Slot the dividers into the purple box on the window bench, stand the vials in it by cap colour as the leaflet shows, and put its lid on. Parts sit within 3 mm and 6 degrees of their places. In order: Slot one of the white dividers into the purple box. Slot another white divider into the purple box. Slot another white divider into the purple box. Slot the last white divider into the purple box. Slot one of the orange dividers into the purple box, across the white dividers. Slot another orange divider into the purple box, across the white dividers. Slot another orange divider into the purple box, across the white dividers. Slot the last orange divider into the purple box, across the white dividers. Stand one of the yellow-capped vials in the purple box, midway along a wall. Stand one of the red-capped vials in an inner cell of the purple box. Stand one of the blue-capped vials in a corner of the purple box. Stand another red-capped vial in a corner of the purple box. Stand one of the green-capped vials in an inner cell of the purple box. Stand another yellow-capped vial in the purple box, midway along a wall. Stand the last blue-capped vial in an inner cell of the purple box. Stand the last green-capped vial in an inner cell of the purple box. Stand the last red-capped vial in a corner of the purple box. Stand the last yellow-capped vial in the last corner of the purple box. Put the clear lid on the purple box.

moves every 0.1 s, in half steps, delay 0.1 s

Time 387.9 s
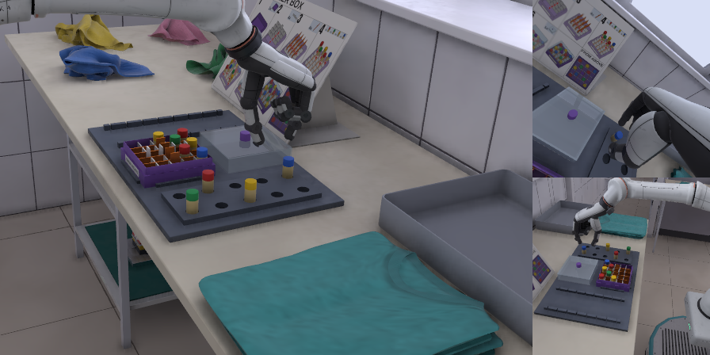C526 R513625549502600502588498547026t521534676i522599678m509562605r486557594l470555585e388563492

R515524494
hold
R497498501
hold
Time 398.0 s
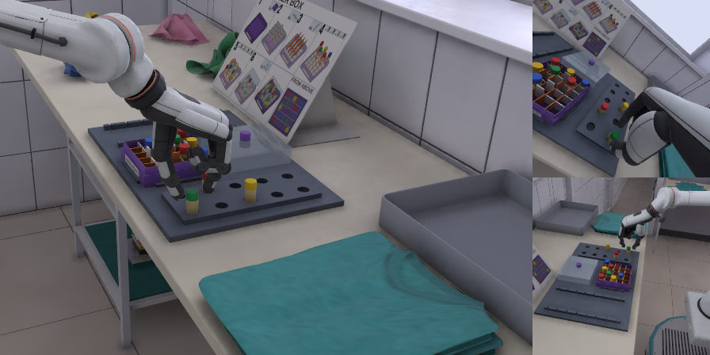C526 R477633508504600502588496548017t522539677i522593678m509562605r486557594l470556585e346556479

R500510500t500504500i500493500
R500506500t499504500i500493500
Rt499504500i500493500
Rt500504500i501493500
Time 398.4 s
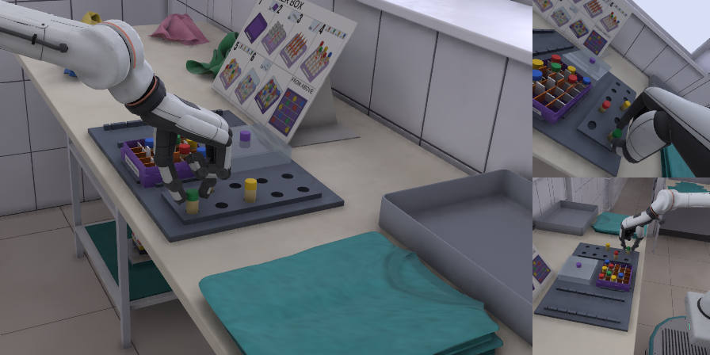C526 R477635508503600502588496547009t521544677i522585679m509562605r486557594l470556585e346556479

Rt500501500i500497499
Rt501504499i501495498m500500498r500501498l500500498
Rm500500496r500500496l500500496
Rt501507499i501495499m501500495r500500496
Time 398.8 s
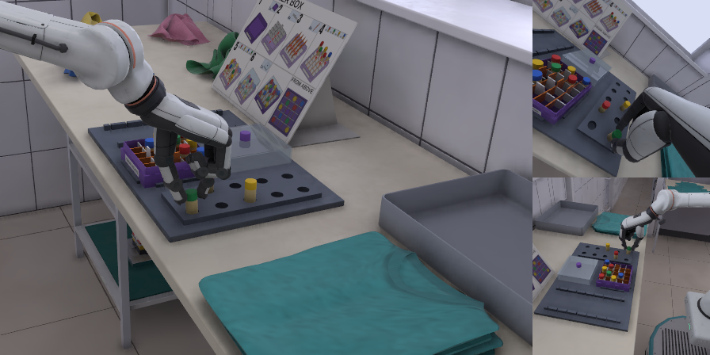C526 R477635508504600502588496547007t521544677i523582678m508562604r486557592l470556583e346556479

Rm500500495r500500496l501501497
R500496500
R498482499m500500497r500501497l500501498
R498462499
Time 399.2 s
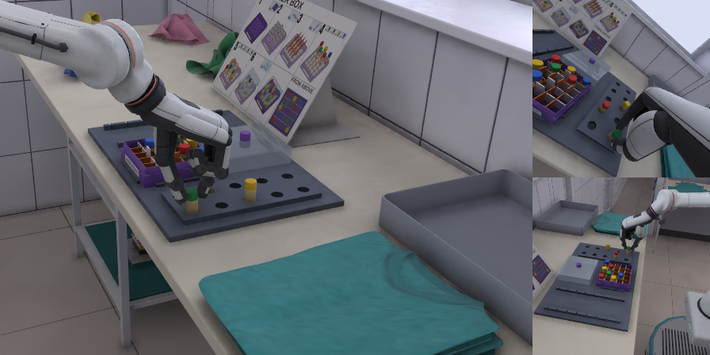C526 R477634508504600502588496547006t521545677i523583679m509562599r486557588l470557579e346556479

R500440500
R498430506
R487434527
R472448552
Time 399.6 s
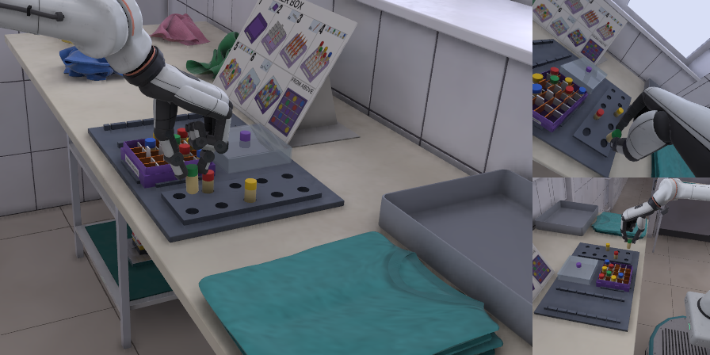C526 R476622509504600502588496547006t521545677i523583679m509562598r486558587l469557579e345556479

R463472572
R459492583502500501500
R455500588
R456500586
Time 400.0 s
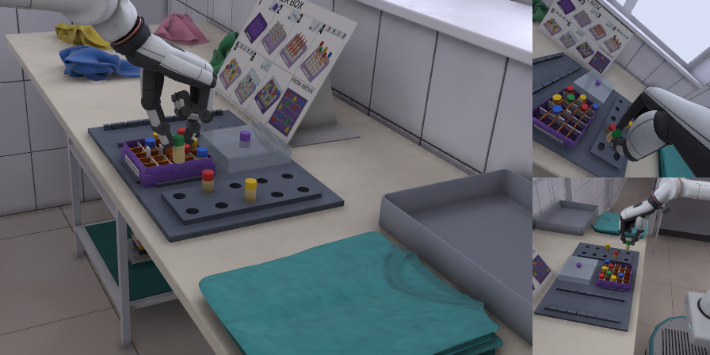C526 R467617528504600502588496547006t521545677i523583679m509562598r486558587l469557579e340557474

R456500586
R460504581
R468514563
R480524540
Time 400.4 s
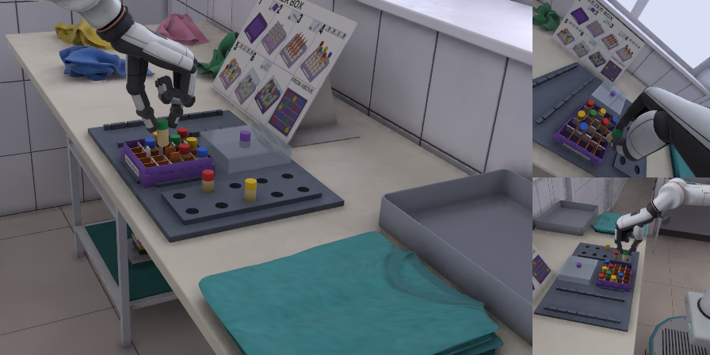C526 R459618544504600502588496547006t521545677i523583679m509562598r486558587l469557579e340557471

R490518518
R496506505
hold
hold
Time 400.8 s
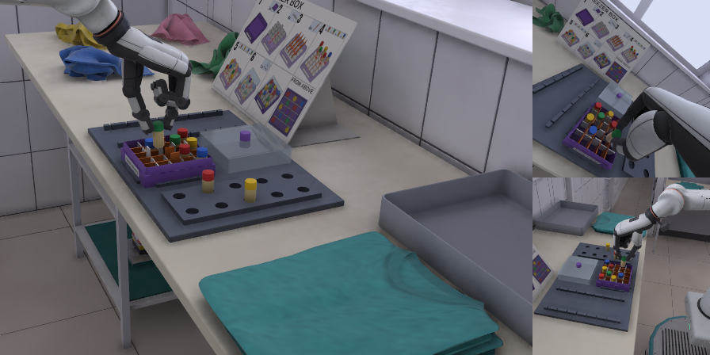C526 R457621547504600502588496547006t521545677i523583679m509562598r486558587l469557579e341557471

R503504499498500506500
R504510499496500507500
R506516500496500505500
R503520499
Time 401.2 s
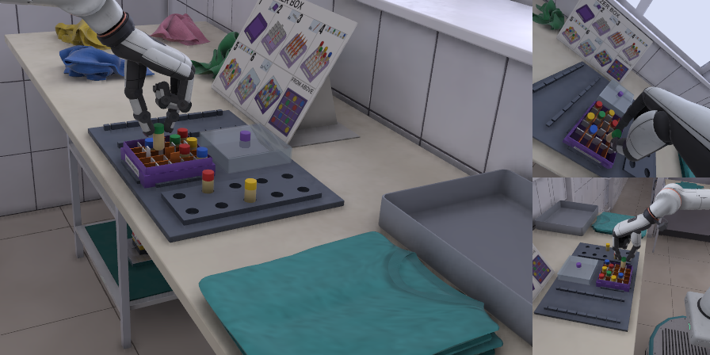C526 R458623547500600500588500547006t521545677i523583679m509562598r486558587l469557579e344556472

R499522497
R499524497
R500526500
R500530500
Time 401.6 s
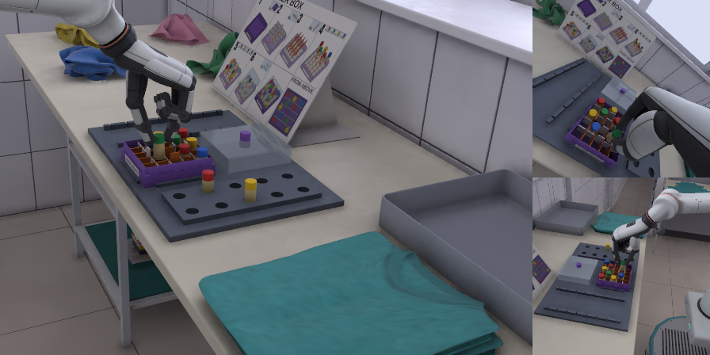C526 R458628547500600500588500547006t521545677i523583679m509562598r486558587l469557579e344556473

R498526499
R499522497t500504499i500496499m500500499r500501499
R499516497t500501500i500499500
R501510498t500499500i500501500m500500501r500499500
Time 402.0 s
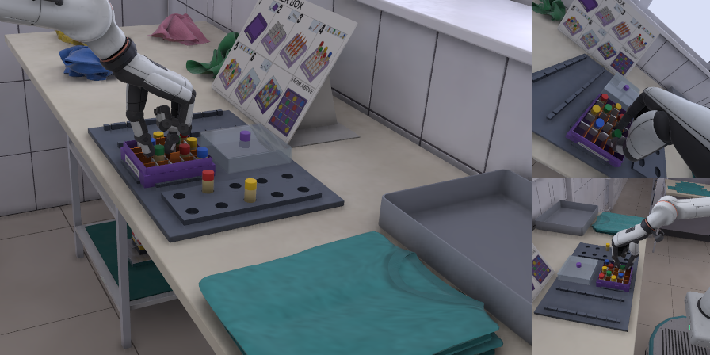C526 R458634547500600500588500547007t521545677i522583679m509563597r486558586l469557579e344556473

Rt500499500i500501500m500500501r500499501
Rt500498500i500502500
Rt500498500i500503500
Rt500495499i499507499m500500501r500500501l500500501
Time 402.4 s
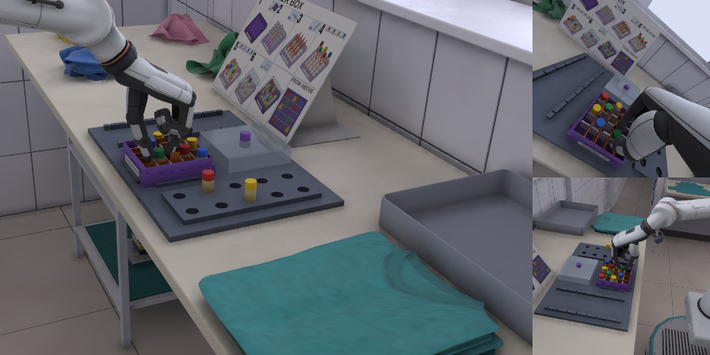C526 R458634547500600500588500547010t521543677i523585679m509563598r486557587l469557579e344556473

Rt500497499i499507499m500500503r500500503l500500502
Rt500500499i499505499l500500502
Rm500500503r500500503l500500502
Rt500502500i499500500m500500503r500500503l500500502
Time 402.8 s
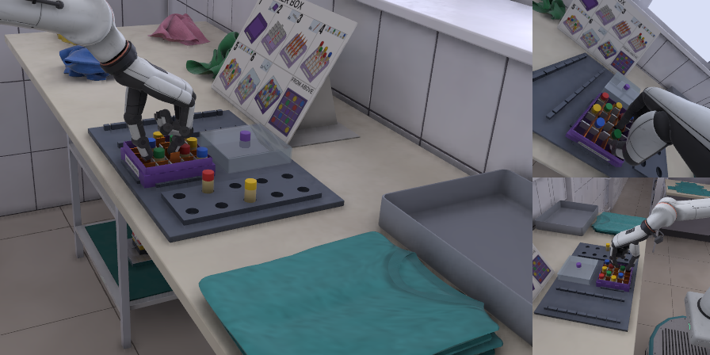C526 R458634547500600500588500547015t521541676i522591678m509563602r486557590l469557581e344556473

R500496500t500497500i499504500r500500503l501500502
R500478500t500492500i499508500m499500502l501500502
R504458495t500493500i500507500m499499502r500500502
R522448480l500499501
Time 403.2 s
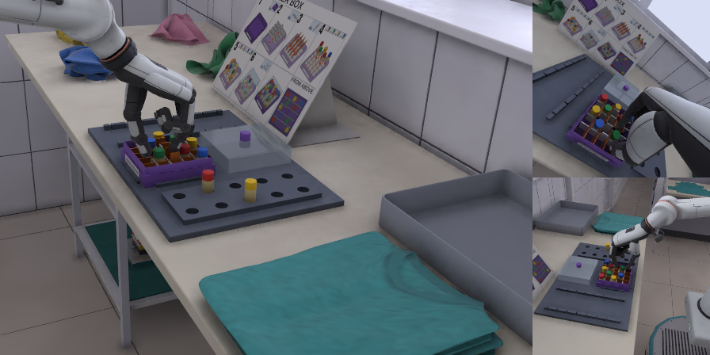C526 R458631547500600500588500547022t521536676i521596678m509563604r486557593l470557583e344556473

R542454464501500498500
R562474449l501499501
R571492442501500496500
R574504439503500497500
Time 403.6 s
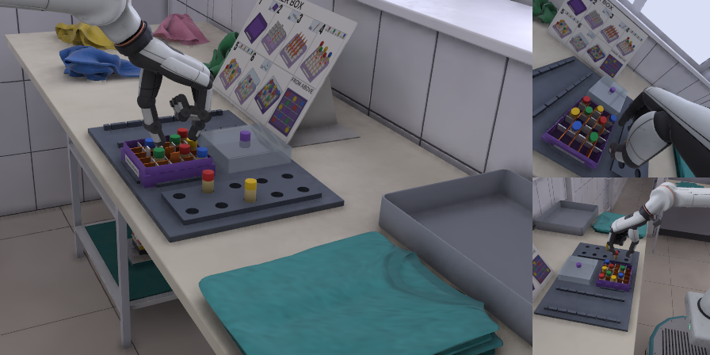C526 R470624537501600501588498547025t521534676i522598678m509562606r486557594l470556584e348556476

R571508442503500497500
R551524456
R528534474
R510526489
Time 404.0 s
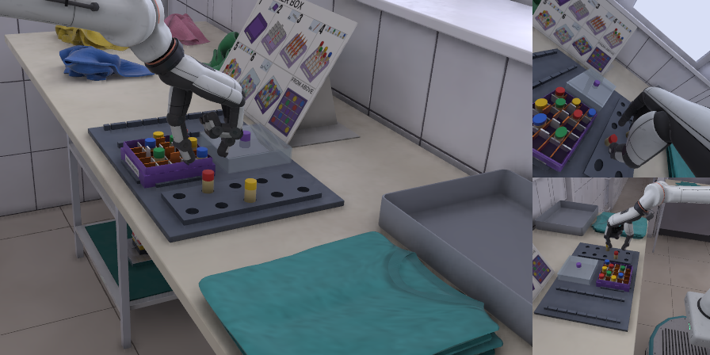C526 R481627529502600502588497548025t521534676i522599678m509562606r486557594l470556584e354555479

R501508496499502496500
R498500499
hold
Rt501503500i500498500
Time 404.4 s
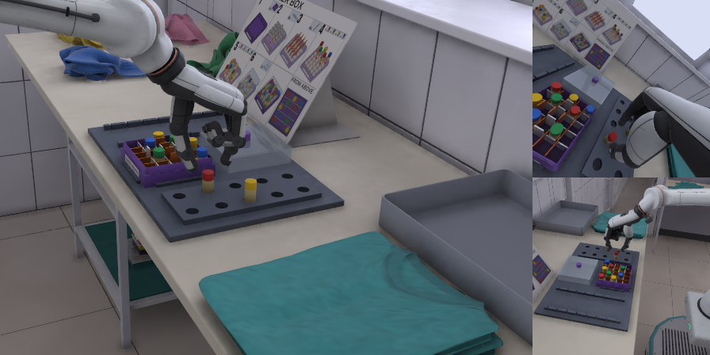C526 R482630528504600502588496547025t521534676i522599678m509562606r486557594l470556584e354555479

R498508499t501505500i500495500
R498518499t500505500
R498522499t500504500i500495500
R500518500t500503500i500495500
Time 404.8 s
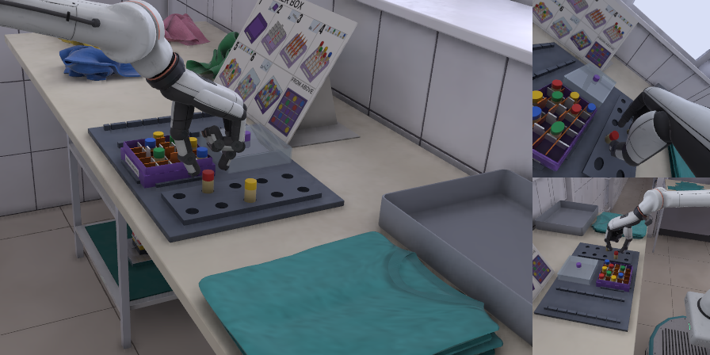C526 R482633528504600502588496547018t521539676i522594678m509561605r486557594l470556584e354555479

R498514499t500503500i500495500
R498508499t500503500i500495500
R500504500t500504500i500494500
Rt500504500i500494500
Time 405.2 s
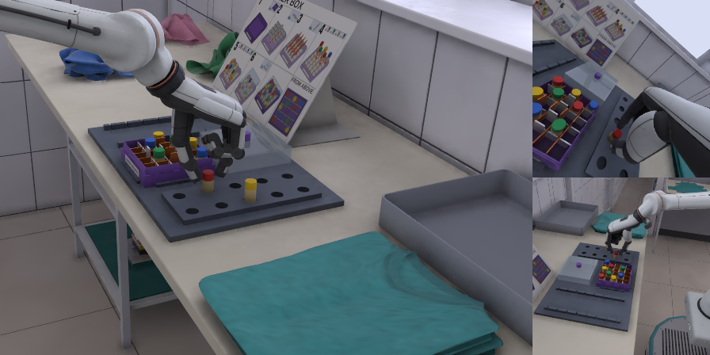C526 R482635528504600502588496547012t522542676i522589678m509561605r486557594l470556584e355555479

Rt499504500i500494500
R499500497t499504500i500494500
Rt500501500i500497499
Rt501503499i501496498m500500497r499500497l500500498
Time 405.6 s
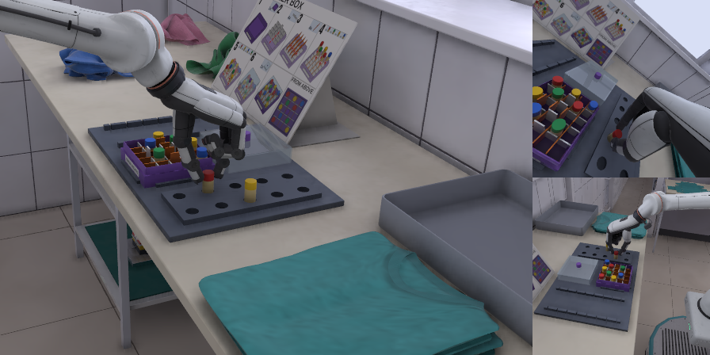C526 R482635528504600502588496547007t521545677i522584679m508562605r486557594l470556584e355555479

Rm500500495r500500496l500500496
Ri500498499r500500496
R498494499m500500495r500500496l500501497
R498478499
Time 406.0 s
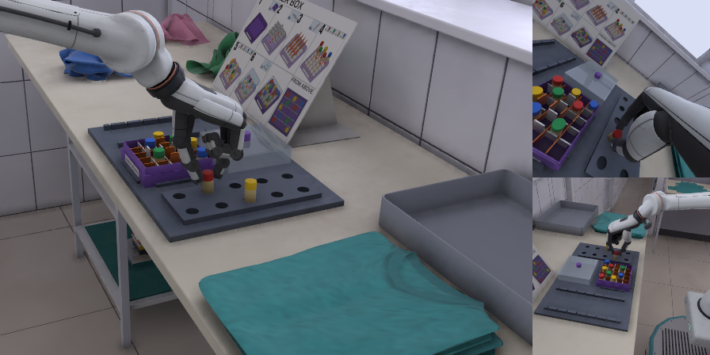C526 R482635528504600502588496547007t522545677i522583678m509562600r486557590l470556580e355555479

R500456500m500500497r500501497l500501498
R497432501
R489418507
R465434528
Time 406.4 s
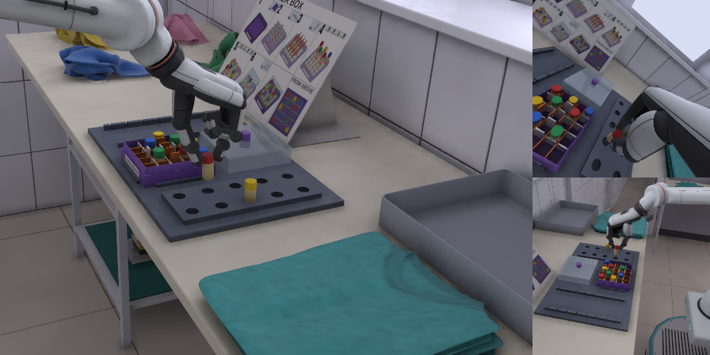C526 R481622529504600502588495547007t522545677i522583678m509562598r486558587l469557578e352555479

R441462550
R425482565
R417492569501498503500
R415500570501498503500
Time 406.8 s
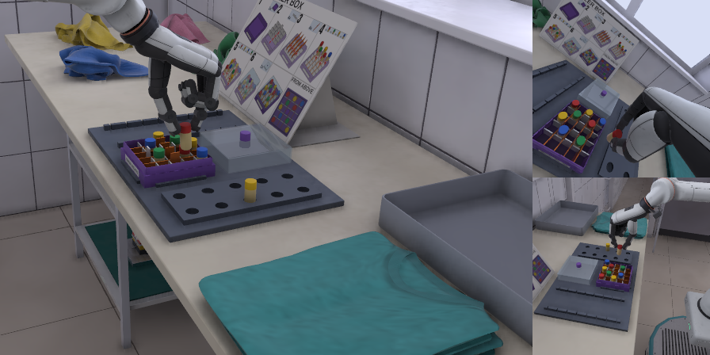C526 R469617539504600502588495547007t522545677i522583678m509562598r486558587l469557578e346556476

R417502571
R419500570
R422502566
R438514553
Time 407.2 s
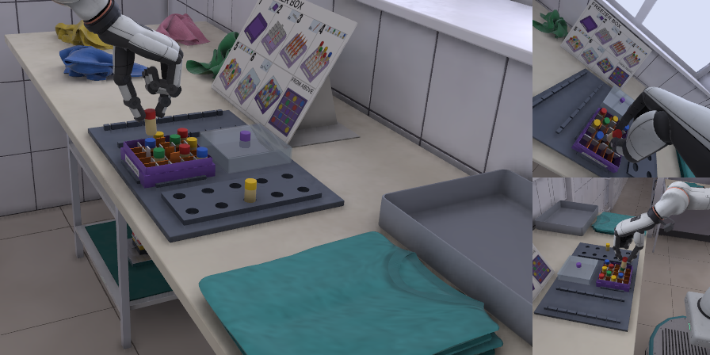C526 R449617556505600502588495547007t522545677i522583678m509562598r486558587l469557578e341557468

R459526534
R480520516
hold
hold
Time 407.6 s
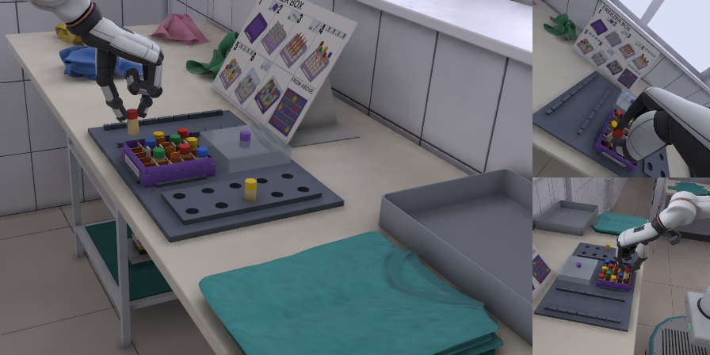C526 R443621561504600502588495547007t522545677i522583678m509562598r486558587l469557578e342557466

R501498498
R501500498
R502506501496500505500
R504512501493500508500
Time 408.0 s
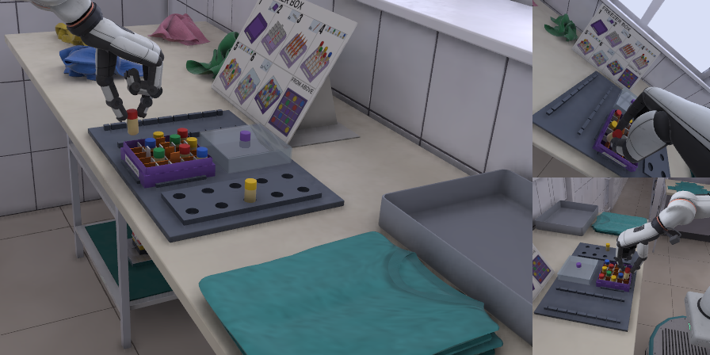C526 R443621561502600502588497547007t522545677i522583678m509562598r486558587l469557578e342557467

R504516501
R503520499
R499522497
R499524497
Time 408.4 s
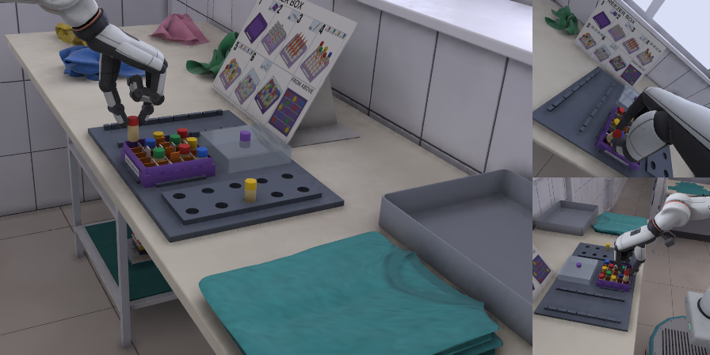C526 R444625562500600499588501548007t522545677i522583678m509562598r486558587l469557578e344557469

R499526497
R501528498
R501528498
R500522500i500498500
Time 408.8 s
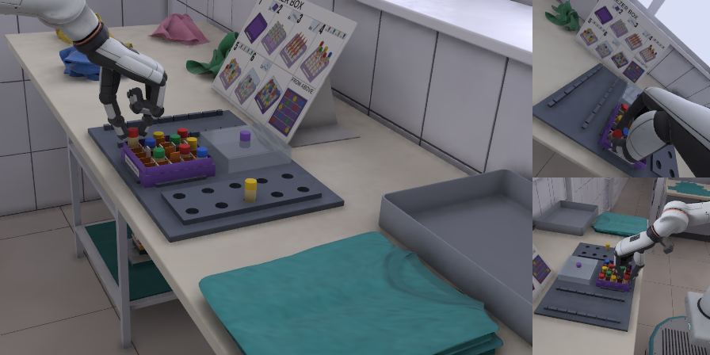C526 R443631561500600499588501548007t522545677i522583678m509562598r486558587l469557578e344557469

R500516500t500501500i500499500
R501508498t500499500i500501500
R501504498t500498500
Rt500498500i500502500
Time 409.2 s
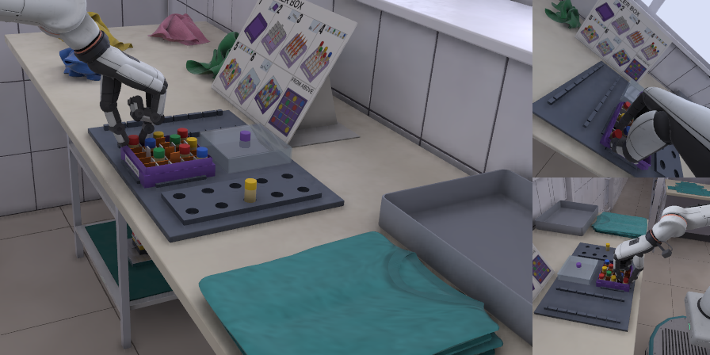C526 R444634562500600499588500548008t522544677i522584678m509562598r486558587l469557578e345557469

Rt500497500i499503500
Rt500497500i499504500
Rt500498500i499505500m500500501r500500501l500500501
Rt500501500m500500503r500500503l500500502
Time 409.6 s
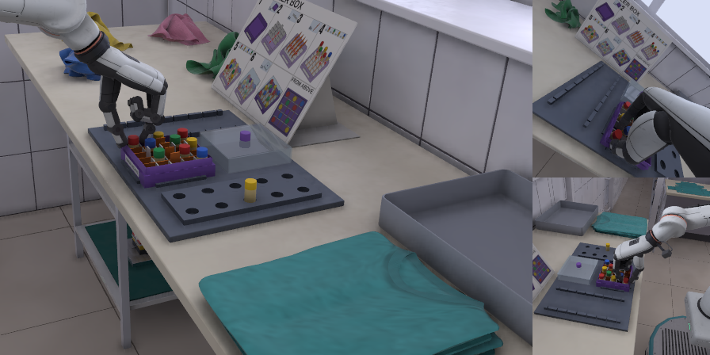C526 R444635562500600499588500548013t521540677i522587678m509562598r486558587l469557579e345557469

Ri500503500m500499505
R499494497t500499500i500504500m499499505r500500503l500500502
R499474497t500493500i500509500m499500503r499500503l500500502
R504454495i500509500m499500503r499500503l500500502
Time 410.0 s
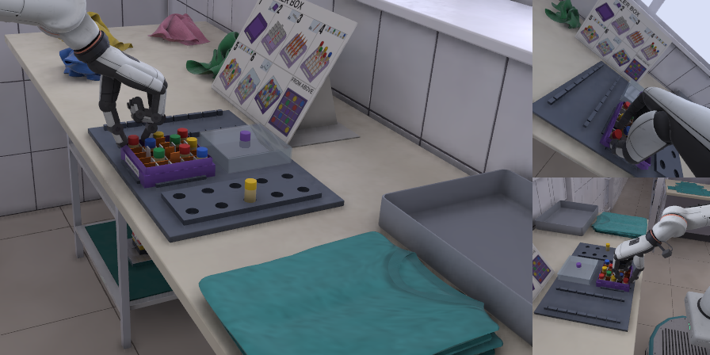C526 R443633561500600499588500548017t521539677i522592678m508562604r486557591l469557581e344557469

R529448478r500500503l501500502
R556458460500500500500t500498500
R576476446503500499500l501499501
R584494440l500499501
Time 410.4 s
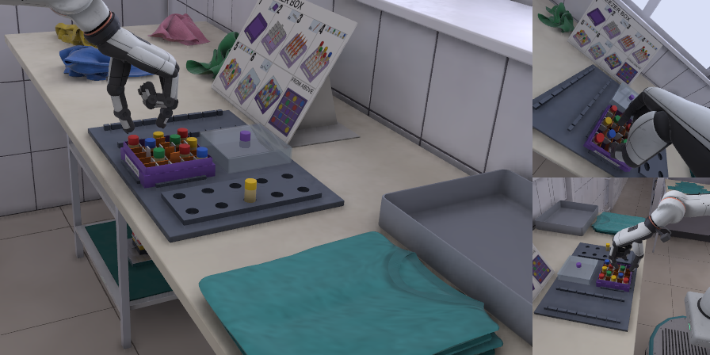C526 R454624554500600500588500548025t521534677i522599678m508561606r486557594l470557583e345556472

R587500437l500499501
R587500437501502496500
R587500437
R587500437
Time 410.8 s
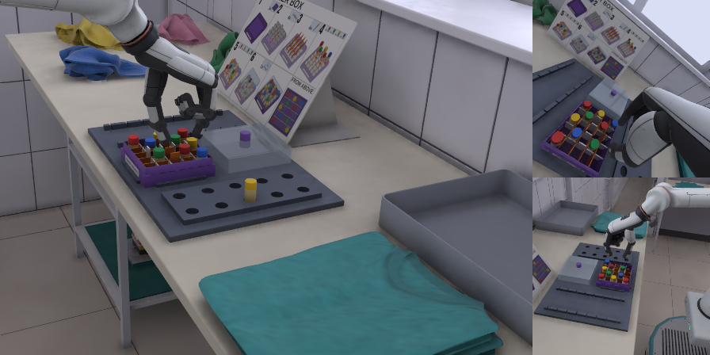C526 R470624542501600501588499547025t521534677i522599678m508561606r486557594l469556584e349556476

R587500437
R587500437501500496500
R585502438
R579506442499502496500
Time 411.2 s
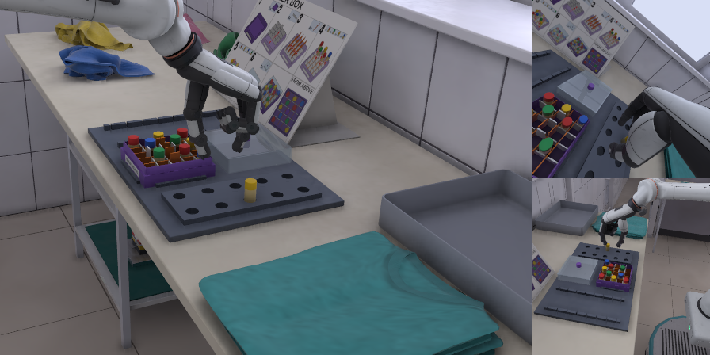C526 R492624527501600502588498548025t521534677i522599678m508561606r486557594l469556584e364556482

R561520457499502496500
R537534472
R515526486
hold
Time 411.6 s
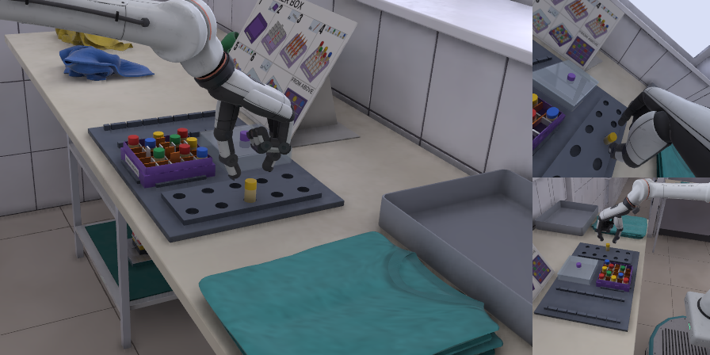C526 R501629521502600502588497547025t521534677i522599678m508561606r486557594l469556584e371557482

hold
hold
hold
hold
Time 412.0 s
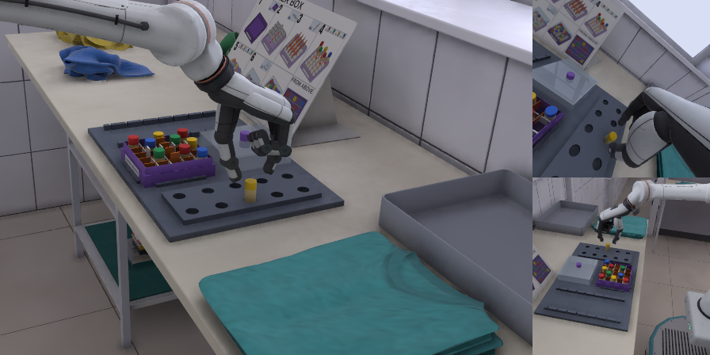C526 R501630521503600502588496547025t521534677i522599678m508561606r486557594l469556584e371557482

hold
R497498501
hold
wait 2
R498510499t500506500i499496500
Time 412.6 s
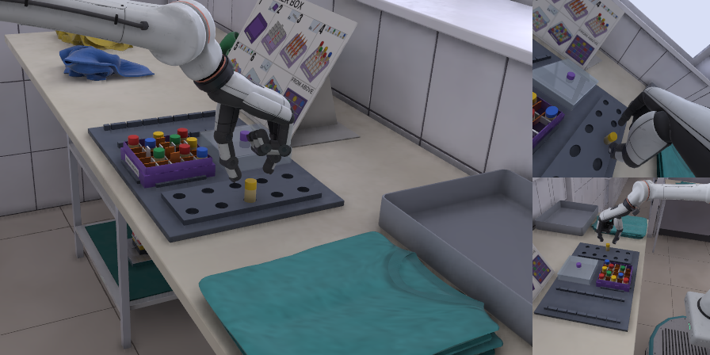C526 R501629521503600502588496547025t521534677i522599678m508561606r486557594l469556584e371557482

R498520499
R498522499i500496500
R498516499t500505500i500495500m500501500
R500512500t500504500i500495500
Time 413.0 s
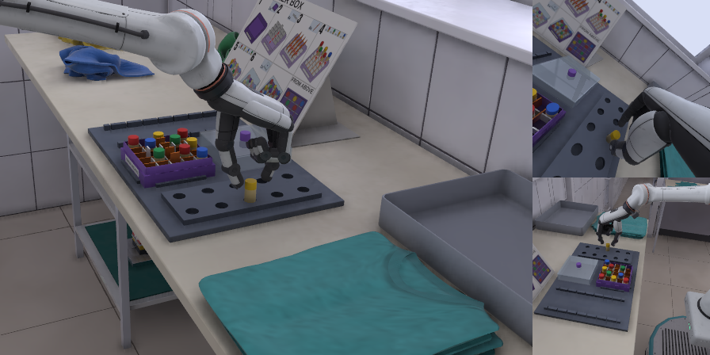C526 R501633521503600502588496547018t521540677i522596678m508561605r486557594l469556584e371557482

R501508498t500504500i500495500
R499506497t500504500i501494500
Rt500504500i501495500
Rt500505500i501494500
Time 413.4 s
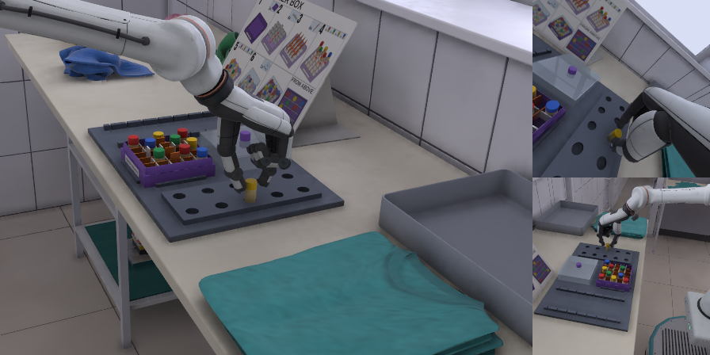C526 R501635521503600502588496547008t522546677i523588678m508562605r486557594l469556584e372557482

Rt499505500i500494500
Rt499500500i500499500
Rt501504498i500496498m500500498r500500498l501500499
Rm500500496r500500496l501500497
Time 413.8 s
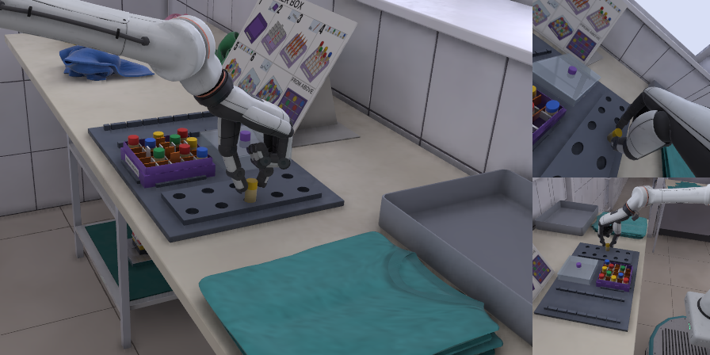C526 R501635521503600502588496547006t521547677i523586679m508562605r486557594l469556584e372557482

Rt501507499i500495499m500500495l501501496
R498496499t500506499i499495499m501500495r500500496
R498478499m501500496r499501496l500501497
R498456499m501500497
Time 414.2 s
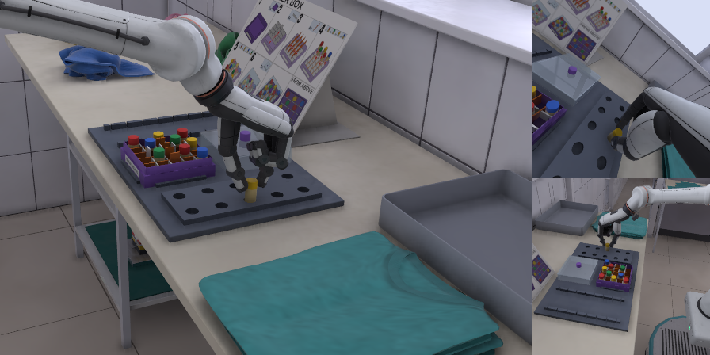C526 R501635521503600502588496547005t521548677i522586678m509563600r486557589l470557580e372557482

R497432501
R488422504
R459434514
R430456525
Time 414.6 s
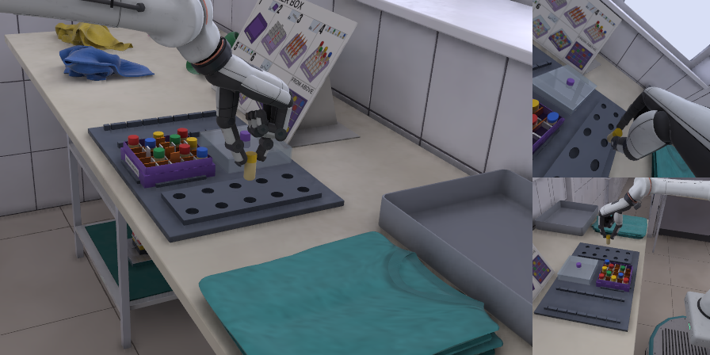C526 R497620522503600502588496547005t521548677i522586678m509563598r486558587l469557579e367556482

R411480533
R400494538
R399500537
R399498537
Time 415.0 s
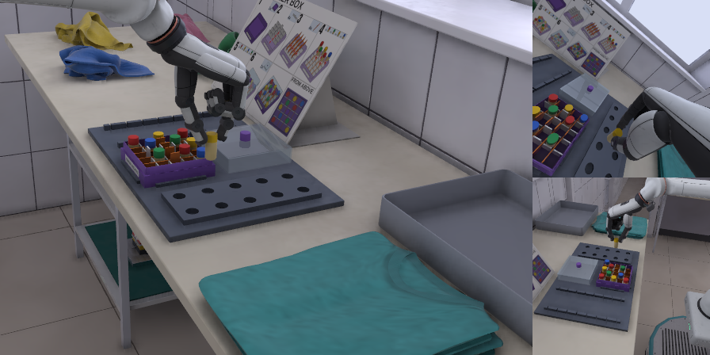C526 R477617530504600502588495547005t521548677i522586678m509563598r486558587l469557579e349556478

R400500538501498503500
R405502535
R427514528
R449524519
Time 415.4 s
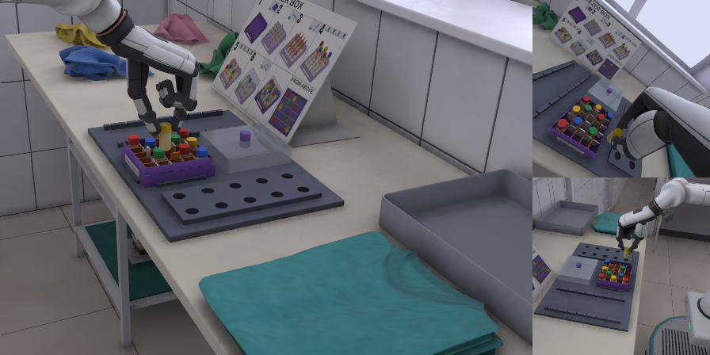C526 R458618538505600502588495547005t521548677i522586678m509563598r486558587l469557579e336558470

R473522510
R492508504501500503500
hold
hold
